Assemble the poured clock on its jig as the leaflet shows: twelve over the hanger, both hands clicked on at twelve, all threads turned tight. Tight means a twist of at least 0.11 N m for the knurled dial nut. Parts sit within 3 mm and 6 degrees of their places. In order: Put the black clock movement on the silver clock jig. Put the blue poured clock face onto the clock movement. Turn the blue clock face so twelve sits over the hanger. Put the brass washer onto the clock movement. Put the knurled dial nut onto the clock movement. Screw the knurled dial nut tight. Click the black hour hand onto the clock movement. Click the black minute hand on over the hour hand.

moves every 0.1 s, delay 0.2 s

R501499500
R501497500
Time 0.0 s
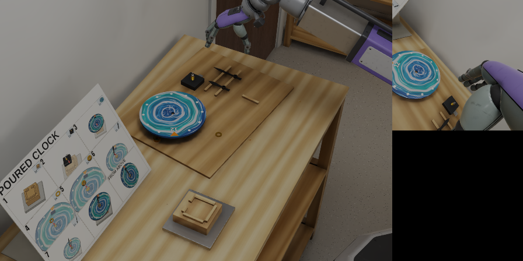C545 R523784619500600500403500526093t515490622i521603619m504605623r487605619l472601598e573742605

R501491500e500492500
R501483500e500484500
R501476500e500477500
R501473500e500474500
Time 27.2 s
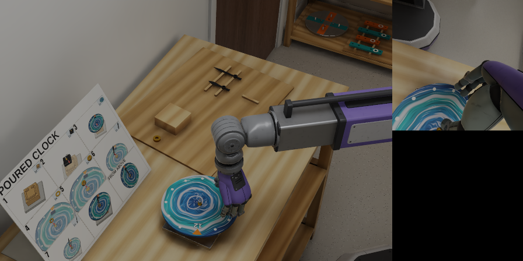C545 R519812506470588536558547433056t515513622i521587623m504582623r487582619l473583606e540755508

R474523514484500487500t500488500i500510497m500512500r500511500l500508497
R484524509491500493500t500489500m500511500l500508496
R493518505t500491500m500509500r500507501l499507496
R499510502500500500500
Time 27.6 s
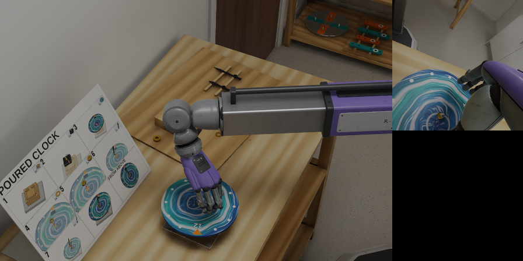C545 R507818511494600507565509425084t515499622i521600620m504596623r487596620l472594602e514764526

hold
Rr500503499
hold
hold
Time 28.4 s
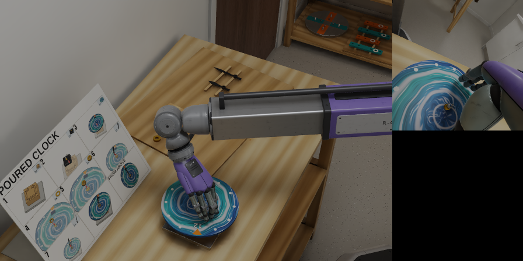C545 R504823512496600504565506425093t515490622i521603619m504602623r487604620l471601599e511769529

Rm502457466r504447462l509440473
Rr503471463l508459468
Ri499500500m501494490r501492483l504485477
Rm501498496r500498495l502496489
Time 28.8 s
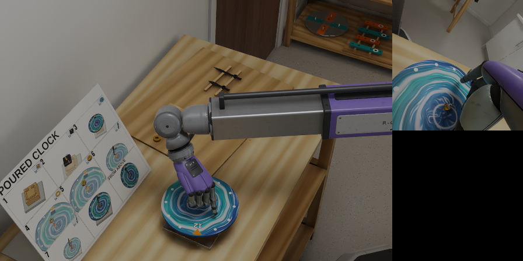C545 R504823512496600504565506425066t515490622i516603619m506539593r490537593l479541590e511769529

R501500501r500499497l501499496
R500503501m500500499
R500507501r501499495l501499498
R502510501
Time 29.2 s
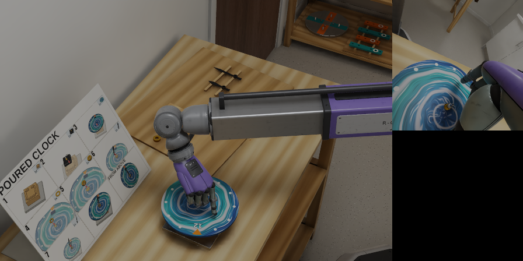C545 R504824512496600504565506425065t515490622i516603619m507536587r491533582l481533572e511769529

R503510501l501500499
R503506501500501500500
R502502501500502500500
R501501501500505500500
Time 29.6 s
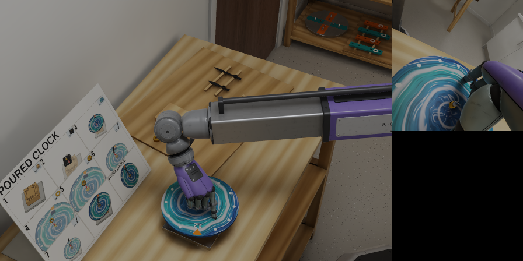C545 R505828512496600504565506425065t515490622i515603618m506536587r492532578l482532570e511773529

R500500501500510500500
R500500501500522501500
R500500501500534501500t501501500
R500500501500540500500
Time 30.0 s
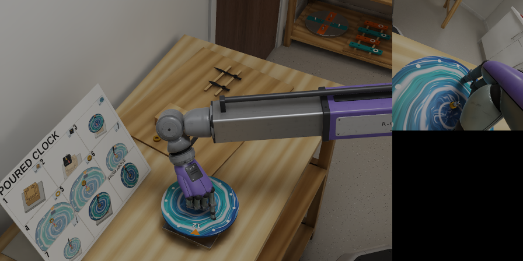C545 R505828512497600504556505418065t514490622i516604618m506536587r492532578l482532570e512773530

R500500501500541500500
R500500501500541501500t501500500
R500500501500541501500
R501500501500540501500
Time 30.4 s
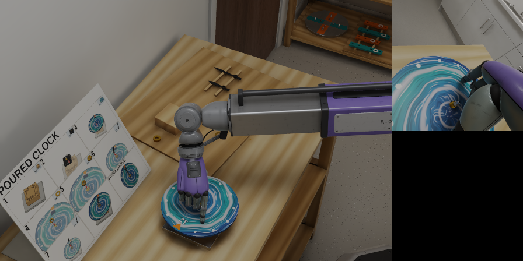C545 R504828512501600505504505400065t515490622i516604618m506536587r492532578l482532570e522773536

R501500501500540501500
R501500501501540501500i500498501
R500500501501540500500
R500500502500541500500
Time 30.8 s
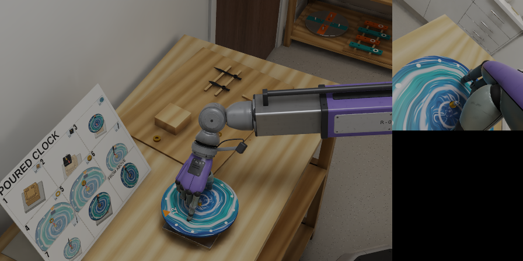C545 R504828512503600504448505415065t515490622i516604618m506536587r492532578l482532570e537773536

R501500502500540501500
R501500501501533501500
R501500501501524501500
R501499501501512500500i499498501
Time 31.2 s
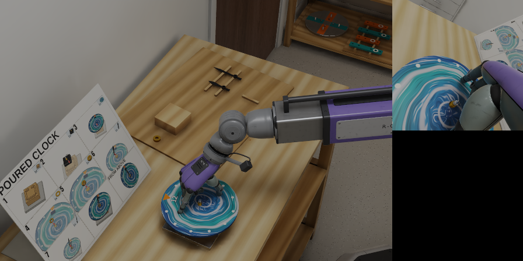C545 R504828513505600502410505456065t516490622i516604618m506536587r492532578l482532570e549773529

R501497501501505500500
R500492501
R501489501500500500500t499500500i499499500
R501492501i500501500
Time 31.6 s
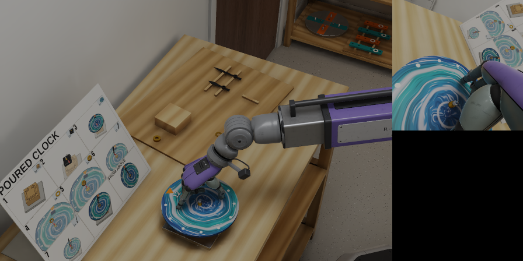C545 R504827513505600502404505472064t516490622i516602619m506536587r492532578l482532570e552772525

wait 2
Ri500501500
R501498500
R501492501
R502485504t500502500i500498501
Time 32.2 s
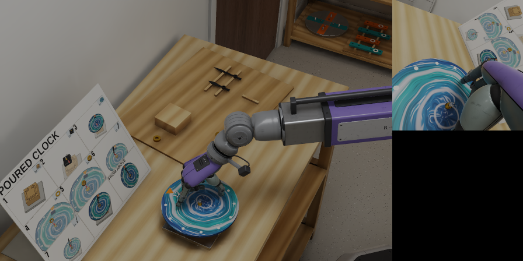C545 R504825513505600502404506471064t515490622i515603619m506536587r492532578l482532570e552770525

R505485521500500501500t500506500i500495502
R509490541499500501500t500509500i500492502
R512497556499500502500t500510500i500491502
R513502564499500502500t500510499i499491500
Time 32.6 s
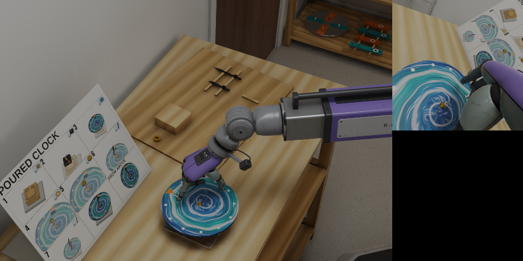C545 R505820516505600502404505471062t515492622i515601619m506536587r492532578l482532570e553766528

R514505567500500502500t500511493i500492496
R514505569500500502500t500511487i500491491
R514504569500500502500t501509487i501490487
R514504568500500502500t501509490i501490488
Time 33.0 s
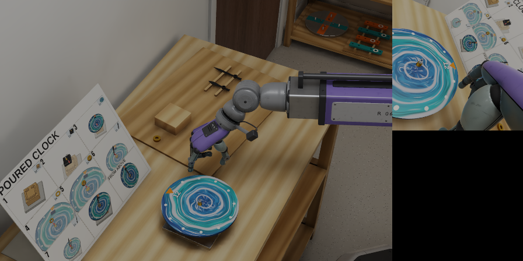C545 R509821541502600500404502471043t515505621i515590620m506536587r492532578l482532570e559767549

R514505566500500502500t501509494i501490492
R514507564500500502500t501510495i501490496
R511515554500501502500t501509497i501493499
R509524541t500505499i500497499m500500499r500499499l500500499
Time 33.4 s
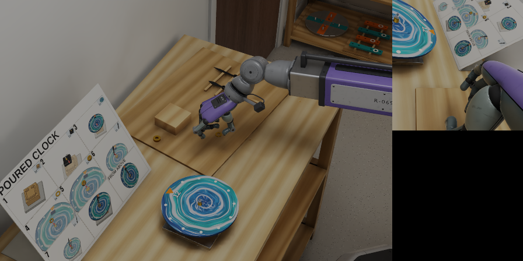C545 R515823570498600499404498471025t516517607i516578606m506536587r492532578l482532570e564770572

R506531526t501500500i500499500m500499500r500499500l500500501
R504535516t500502500i500497500m500500501l500500501
R502530509t500502499i500496499m500500499r500500499l501500500
R502521506t500508497i501491496m500499496r500499496l501499497
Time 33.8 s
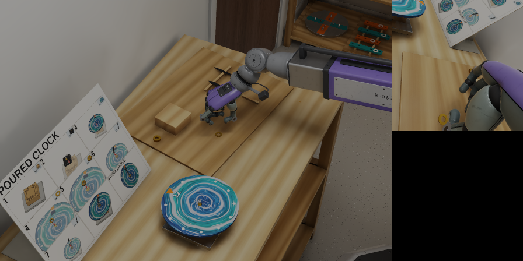C545 R518832588496600498404496471014t517525604i517572605m506536586r492531578l482532570e567778588

R501510502t500501500i500499500m500501500r500500499l500501500
Rt500501500i500498500m500500501l500500501
Rt500498501i499503502l500501502
Rm500500501
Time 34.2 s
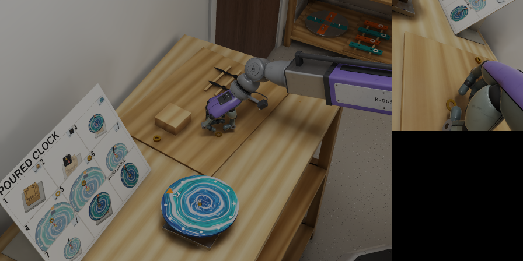C545 R519842591497600499404496472006t517529603i518565603m506535584r492531576l482532569e567787590

hold
hold
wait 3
R500505500
R500510500
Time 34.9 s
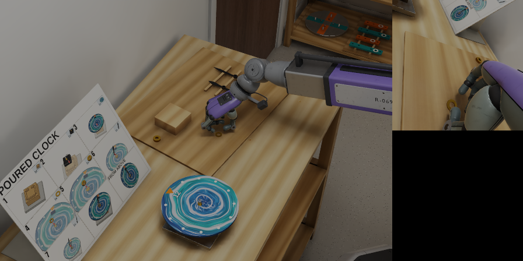C545 R519842591497600499404497472009t517528604i518568605m506536586r492531578l482532570e567787590

R500511500
R501508500
R501504500
hold
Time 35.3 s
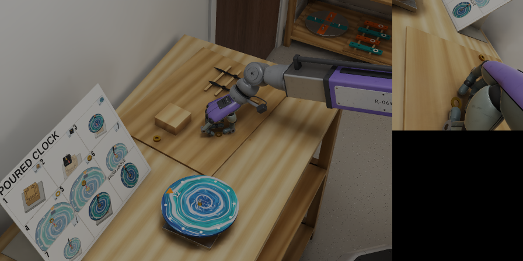C545 R518846591497600499404496472009t517528604i518568605m506536586r492531578l482532570e566789590

Rt500501501i500499501
Rt500504501i500496501
Ri500496500
Rt501504500i501496500
R501503500i501495499
hold
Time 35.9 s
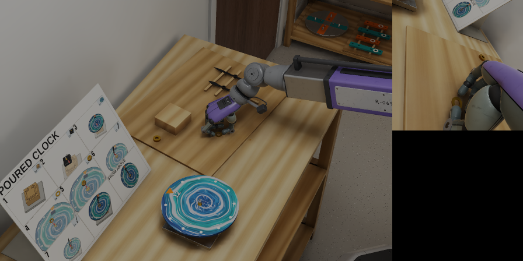C545 R518846591496600499404496472005t517530604i518565605m506536586r492531578l482532570e566790590

Rt500502501i500496500
Rt500502501i500496500
Rt500503501i500496500
Rt501500500i500499500
Rt501502498i501496498m500499497r500499497l501499498
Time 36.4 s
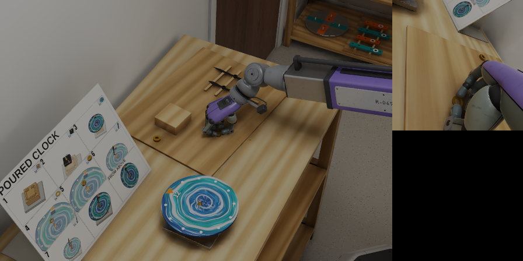C545 R518846591497600499404496472001t517533604i518561604m506536586r492531578l482532570e566790590

Rt501504498i501495497m500498496r500499496l502499496
R501502500m500498496
R501499500t500505498i501493497m500498496r500499496l502499496
R500494500i501493497m500498496r500499496l501499496
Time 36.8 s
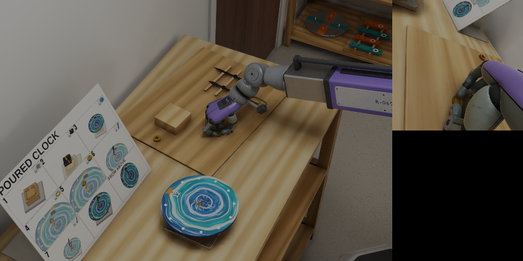C545 R518846591497600499404496472000t518533603i519561604m506535584r492531576l483531567e566790590

R500486500m500499496r500499496l501499496
R501480500m500499496r500499496l501499496
R501484500t500503498i501495498m500499496r500499496l501500497
Rt500501498i501496498m500499496r500499496
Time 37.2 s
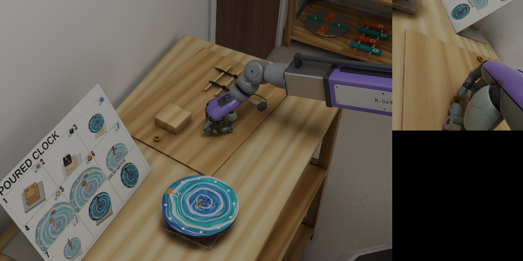C545 R518843591497600499404497472000t518533604i518561605m507533579r492529572l484530562e566788590

Rm500500498r500500497l500501500
Rm500501500l500501502
R501498500t499501499r499501500l500501503
R500492498
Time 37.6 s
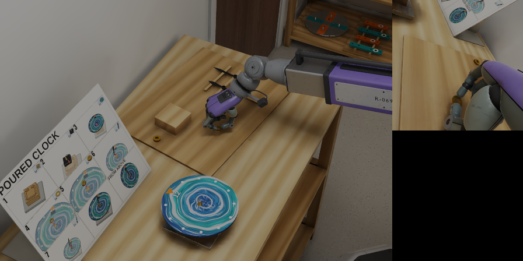C545 R518840591497600499404497472000t518533604i519561605m507532575r492529568l484530560e566785590

R500482495
R499467488500499500500m500500502l500500502
R497458479
R493464461500498500500
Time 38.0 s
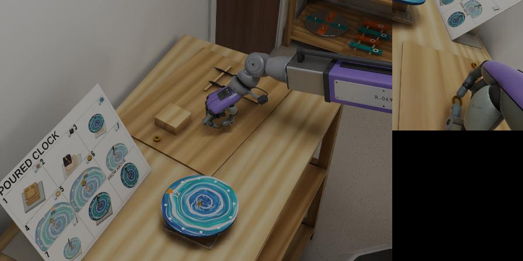C545 R518835589497600499404497471000t517533604i519561605m507533576r492530570l483531562e567782589

R490478445500497499500t500502499
R488490435500496499500i501495497m500500498r500500498l501500500
R488497433500496499500t500503498m500500497r500500496l501500499
R488499431500496499500t500504498i501494497m500500496l501500498
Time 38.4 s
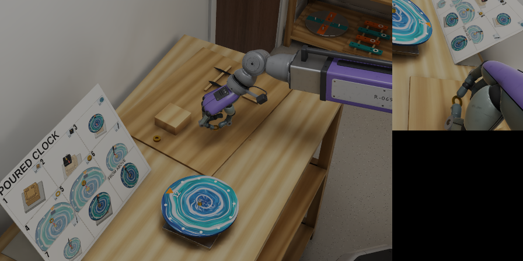C545 R515822571498600500405498468000t517533604i519561605m507533578r491530570l483531562e565770576

R488499431499496499500t500504497m500499496r500499496l501500497
R488499432499496500500t500505497i501493497m500500496r500500496
R488500433500496500500r500500496l501500498
R489501438500496500500i501493496m500500497r500500496
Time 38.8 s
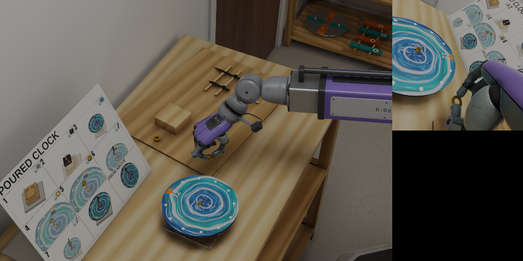C545 R510822542500600500407500463000t518533604i519561605m507532573r492529567l483531559e560769554

R490501444499496500500
R493504461
R496507478499499500500
R499505491
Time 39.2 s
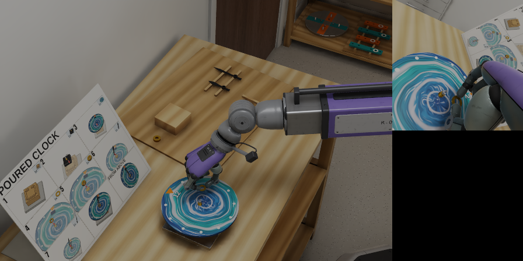C545 R506822516500600501409501458000t518533605i519561605m507532570r492529564l483531557e555769533

hold
hold
hold
hold
hold
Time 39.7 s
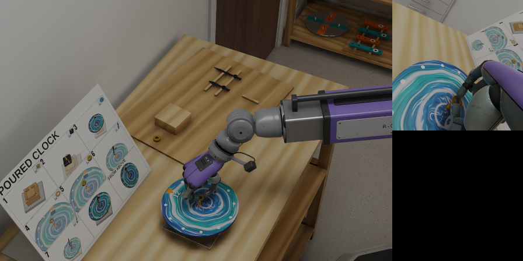C545 R505824512500600500409501458000t518533605i519561605m507532570r492529564l483531557e553771528

R501499502
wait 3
R501500501
R501502501
R501504501
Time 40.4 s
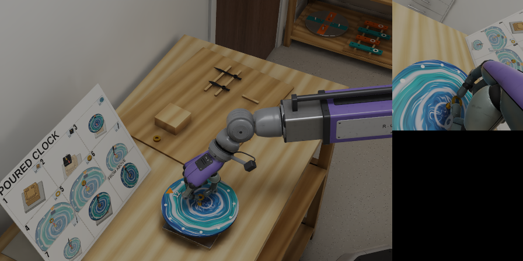C545 R505824513500600500409500458000t518533605i519561605m507532570r492529564l483531557e553771528

R500505501
R500505501
R501505501
R501504501
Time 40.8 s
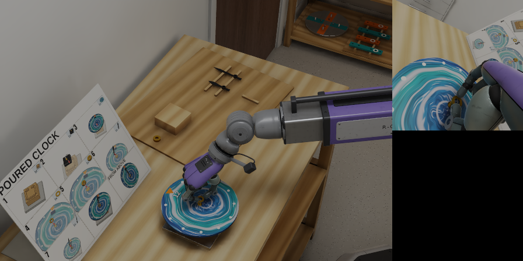C545 R505827513501600500409501457000t518533605i519561605m507532570r492529564l483531557e553772528

R501503500
R501503500
R501502501
R501501501
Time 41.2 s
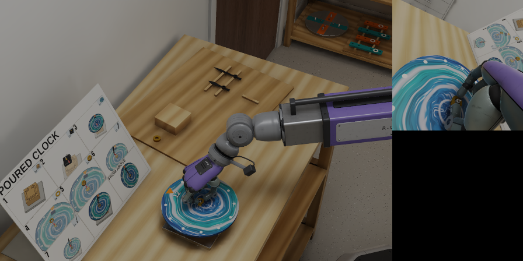C545 R505829513500600500409500458000t518533605i519561605m507532570r492529564l483531557e553774528

R501502501
R501503501i501494497
R501503501t500502497i501496498m500500501
R501503501t499501498m500500503r500501500l501500503
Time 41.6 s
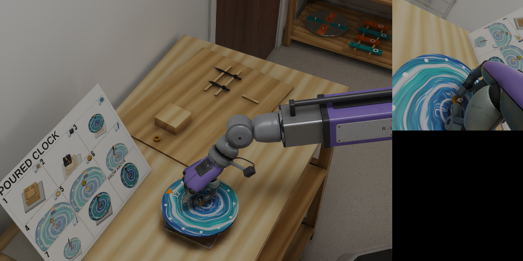C545 R505830513500600500409501458000t518533605i519561605m507532570r492529564l483531557e553775528

R501502500m500501505r500501502l501500505
Rm500501505r499501503
R501499501m500501504r499500503l500500504
Ri500496498
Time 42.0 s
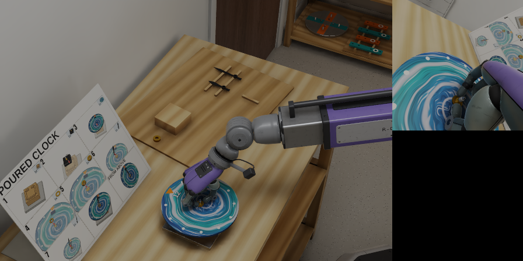C545 R505831513500600500409500458000t517533604i519561605m507533573r492530567l483531559e553776528

hold
Rm500500501r500500499
hold
hold
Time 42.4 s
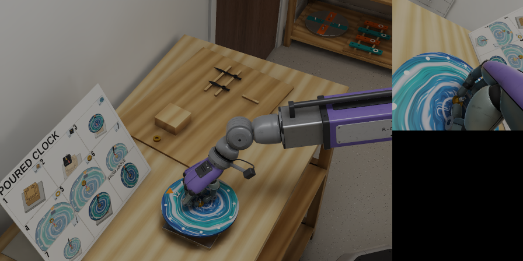C545 R505831513500600500409501458000t517533604i518561605m507533576r492529569l483530561e553776528

R501498501t500501499i500497499
Rt500501500i500499500r499500500
R501498501t500499500i500501500r499500500l499500500
Rr499500500l499500500
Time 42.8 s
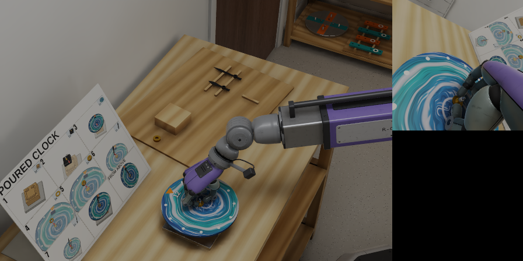C545 R505831513500600500409501458000t517533604i518561605m507533577r492529569l483530561e553776528

Rt500498500i500501500r501500500l501500500
Rt500497500i499503500m500500502r501500502l501500502
Rt500494501i499506501m500501505r500501503l501501506
R501497500t500493500i499508500m499502507r500500505
R501490500m499502507r500500504l500501505
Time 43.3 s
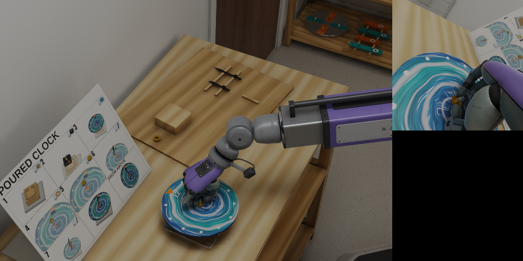C545 R505831513500600500409501458001t517532604i518563605m507533577r492529570l482530562e553776528

R499484504t501500500i500501500m500501503r500501503l500501505
R493482519500502500500t500501500i500499500m500501503r500501502l500501502
R485484537500504500500m500501502r499501502l500501502
R478490552500506500500l500501502
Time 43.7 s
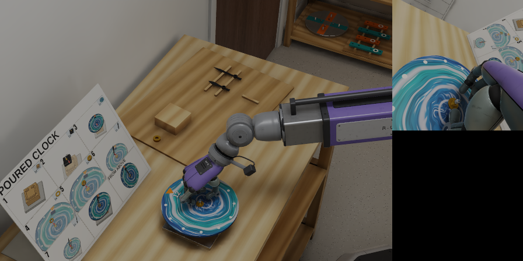C545 R505827513500600500409500458012t517525604i517570605m506535585r492530576l482531568e553773529

R475497560500507501500
R474500563501507501500
R474500564501508501500
R474500563501508501500
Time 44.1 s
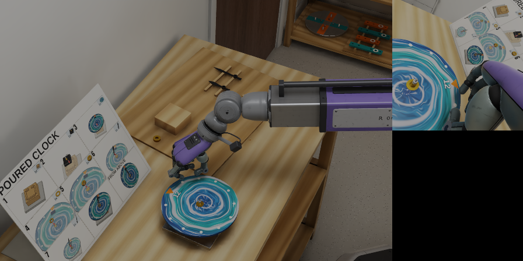C545 R496823532500600500406500465011t517526604i517569605m506536586r491531578l482532570e546770543

R474500563501508502500
R473500564501507502500
R475502561501507501500
R479511551501506501500
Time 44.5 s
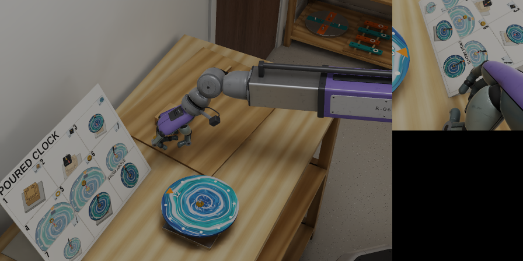C545 R484824559499600500403499475011t517527604i517569605m506536586r491531578l482532570e535771563

R485522538501504501500
R491531524
R495535516
R497529509
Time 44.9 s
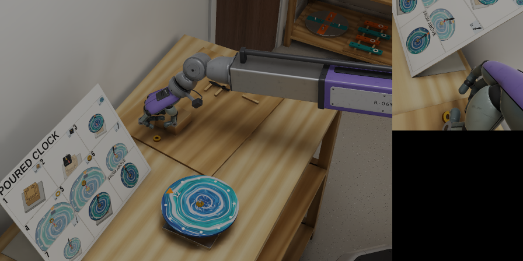C545 R474829581498600501401499483011t517526604i517569605m506536586r491531578l482532570e526775580

R498520504
R500510502500501500500
hold
hold
